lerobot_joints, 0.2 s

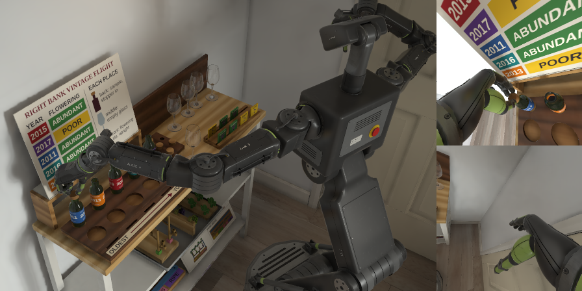R joints 101 78 -60 129 -96 105 -119, 362 -334 331, 0 0 -100, 96 -27 0, 96, tips 15 -12 123, 21 106 124, 4 106 125, -13 107 122, -28 104 102. L joints 101 96 -97 59 80 -54 11, 335 798 170, 3 4 -100, -69 -72 -5, 12, tips 15 -33 124, 23 -60 125, 6 -59 123, -10 -40 66, -21 -39 59. Torso joints 432. Base. Camera -748 1101 1256, 60 -47 -65, -59 -81 4
{"right_j1.pos": 101.4, "right_j2.pos": 78.3, "right_j3.pos": -60.0, "right_j4.pos": 129.4, "right_j5.pos": -96.3, "right_j6.pos": 104.6, "right_j7.pos": -118.8, "right_grip.pos": 100, "right_thumb_x.pos": 15.0, "right_thumb_y.pos": -12.0, "right_thumb_z.pos": 123.1, "right_index_x.pos": 21.1, "right_index_y.pos": 105.7, "right_index_z.pos": 124.2, "right_middle_x.pos": 4.0, "right_middle_y.pos": 106.3, "right_middle_z.pos": 125.3, "right_ring_x.pos": -12.5, "right_ring_y.pos": 106.7, "right_ring_z.pos": 121.6, "right_little_x.pos": -28.1, "right_little_y.pos": 104.4, "right_little_z.pos": 102.2, "left_j1.pos": 101.0, "left_j2.pos": 96.2, "left_j3.pos": -96.9, "left_j4.pos": 59.0, "left_j5.pos": 79.7, "left_j6.pos": -53.8, "left_j7.pos": 11.3, "left_grip.pos": 13, "left_thumb_x.pos": 14.7, "left_thumb_y.pos": -32.7, "left_thumb_z.pos": 124.5, "left_index_x.pos": 23.4, "left_index_y.pos": -60.2, "left_index_z.pos": 125.5, "left_middle_x.pos": 5.9, "left_middle_y.pos": -59.5, "left_middle_z.pos": 123.4, "left_ring_x.pos": -9.8, "left_ring_y.pos": -40.5, "left_ring_z.pos": 66.0, "left_little_x.pos": -21.0, "left_little_y.pos": -39.2, "left_little_z.pos": 59.4, "t1.pos": 431.7, "forward.pos": 0.0, "left.pos": 0.0, "turn_left.pos": 0.0}

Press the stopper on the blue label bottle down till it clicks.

{"right_j1.pos": 101.6, "right_j2.pos": 77.9, "right_j3.pos": -60.0, "right_j4.pos": 129.3, "right_j5.pos": -96.3, "right_j6.pos": 104.9, "right_j7.pos": -118.6, "right_grip.pos": 100, "right_thumb_x.pos": 14.9, "right_thumb_y.pos": -12.0, "right_thumb_z.pos": 123.1, "right_index_x.pos": 21.1, "right_index_y.pos": 105.6, "right_index_z.pos": 124.2, "right_middle_x.pos": 3.9, "right_middle_y.pos": 106.3, "right_middle_z.pos": 125.3, "right_ring_x.pos": -12.6, "right_ring_y.pos": 106.7, "right_ring_z.pos": 121.6, "right_little_x.pos": -28.2, "right_little_y.pos": 104.3, "right_little_z.pos": 102.2, "left_j1.pos": 100.4, "left_j2.pos": 96.1, "left_j3.pos": -98.0, "left_j4.pos": 58.4, "left_j5.pos": 80.9, "left_j6.pos": -53.8, "left_j7.pos": 10.9, "left_grip.pos": 13, "left_thumb_x.pos": 15.0, "left_thumb_y.pos": -32.8, "left_thumb_z.pos": 124.4, "left_index_x.pos": 23.5, "left_index_y.pos": -60.0, "left_index_z.pos": 125.6, "left_middle_x.pos": 6.2, "left_middle_y.pos": -61.0, "left_middle_z.pos": 126.7, "left_ring_x.pos": -9.8, "left_ring_y.pos": -40.7, "left_ring_z.pos": 66.0, "left_little_x.pos": -20.8, "left_little_y.pos": -39.2, "left_little_z.pos": 59.4, "t1.pos": 431.1, "forward.pos": -0.1, "left.pos": 0.1, "turn_left.pos": 0.0}
